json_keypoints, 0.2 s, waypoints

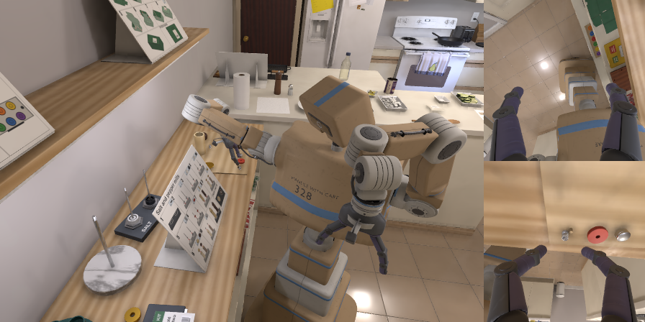R -139 -511 73, -17 32 -93, -87 -49 -1, 54, tips 0 -36 146, 0 35 146. L 378 157 341, 0 0 -100, 0 -100 0, 126, tips 0 75 146, 0 -74 147. Base. Camera 890 187 902, -69 -45 -56, -55 83 1
{"right": {"points": [-118.5, -548.7, 185.2, -107.1, -492.5, 73.5, -171.5, -528.9, 73.1], "thumb": [0.0, -35.8, 145.6], "index": [0.0, 34.7, 146.0]}, "left": {"points": [378.1, 157.0, 461.1, 377.8, 84.1, 341.1, 377.8, 230.2, 341.2], "thumb": [0.0, 74.5, 146.0], "index": [0.0, -74.1, 146.5]}, "base": [0.0, 0.0, 0.000]}

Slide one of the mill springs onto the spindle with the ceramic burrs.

{"right": {"points": [-117.6, -548.1, 184.0, -109.0, -493.6, 72.2, -168.0, -527.0, 71.9], "thumb": [0.0, -30.8, 146.6], "index": [0.0, 29.7, 147.0]}, "left": {"points": [378.1, 156.9, 461.0, 377.9, 84.1, 340.9, 377.9, 230.2, 341.2]}, "base": [0.1, 0.0, 0.000]}
